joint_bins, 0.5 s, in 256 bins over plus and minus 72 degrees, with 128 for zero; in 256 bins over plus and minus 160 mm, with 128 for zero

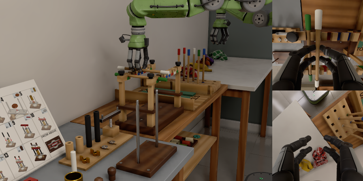R joints 21 -6 81 40 119 151 41, 504 -347 1038, 1 3 -100, 56 83 3, 33, tips 18 -25 147, 18 25 147, -18 24 146, -18 -25 147. L joints 35 64 17 9 146 109 -160, 599 561 1021, 2 0 -100, 0 -100 0, 6, tips 18 11 146, 18 -11 147, -18 -11 146, -18 11 146. Torso joints 789. Base. Camera -85 1771 1301, 48 -84 -26, -87 -49 -2

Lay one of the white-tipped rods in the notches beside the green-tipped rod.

128 128 128 128 128 128 128 66 128 128 128 128 128 128 128 128 128 128 128 128 128 126 132 128 128 129 128 0 128 128 128 128 128 128 128 128 128 128 128 128 128 128 128 128
